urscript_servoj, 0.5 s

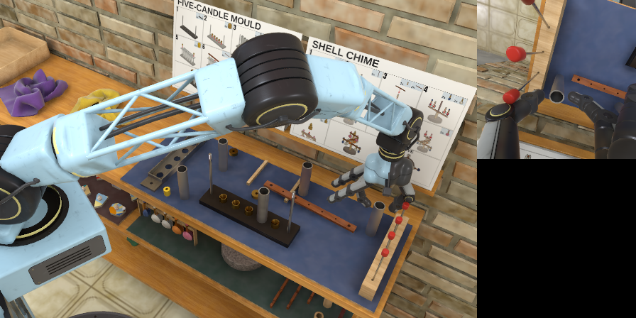R joints 37 62 33 76 -43 50 -118, 855 -265 140, 5 -7 -100, -60 80 -8, 43, tips 0 -34 176, 30 125 157, 0 32 178, -30 125 157. Torso joints 594. Camera 79 -702 1078, 42 58 -70, 82 -57 1
servoj([0.6402, 1.0815, 0.5774, 1.3322, -0.7475, 0.8688, -2.0642])
rq_move(183)
set_thumb([0.000, -0.034, 0.176])
set_index([0.030, 0.125, 0.157])
set_middle([0.000, 0.032, 0.178])
set_ring([-0.030, 0.125, 0.157])
set_torso([0.594])

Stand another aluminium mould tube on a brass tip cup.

servoj([0.6377, 1.0952, 0.5719, 1.3303, -0.7509, 0.8558, -2.0618])
rq_move(182)
set_thumb([0.000, -0.035, 0.176])
set_middle([0.000, 0.033, 0.178])
